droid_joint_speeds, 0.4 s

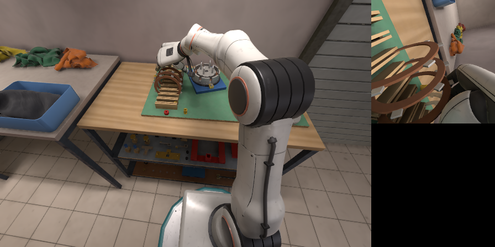R joints -18 21 85 35 43 -125, 744 309 859, 61 1 -79, 0 100 1, 99, tips 22 -15 175, 21 148 176, 9 62 105, -14 57 94, -31 56 84. Torso joints 253. Base. Head 5 52. Camera 17 164 1313, 62 6 -78, 9 -100 0

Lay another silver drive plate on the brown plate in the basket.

[0.00, 0.01, 0.00, 0.00, 0.00, 0.00, 0.27, 0.001, -0.002, 0.000, 0.000, 0.000, 0.000, 0.000, 0.000, 0.000, 0.000, 0.000, 0.000, 0.000, 0.000, 0.000, 0.000, 0.000, 0.000, 0.000, 0.00, 0.00]
